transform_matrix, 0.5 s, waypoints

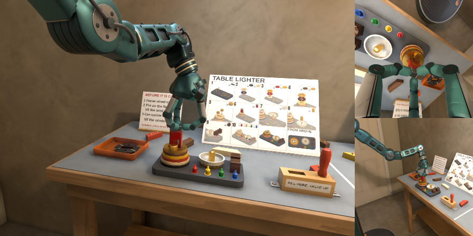R 577 -84 124, -4 16 -99, -15 98 16, 16, tips 0 -15 136, 13 8 137, -16 9 137. Base. Camera 26 -308 300, 90 38 -24, 39 -92 4
matrix: -0.988 -0.147 -0.038 0.577 -0.151 0.976 0.160 -0.084 0.014 0.163 -0.986 0.124; gripper: 0.016; thumb: 0.000 -0.015 0.136; index: 0.013 0.008 0.137; middle: -0.016 0.009 0.137
base: 0.000 0.000 0.000

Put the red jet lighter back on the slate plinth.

matrix: -0.988 -0.147 -0.038 0.578 -0.151 0.975 0.160 -0.084 0.014 0.164 -0.986 0.112; gripper: 0.001; thumb: 0.000 -0.015 0.137; index: 0.002 0.006 0.131; middle: -0.005 0.005 0.129
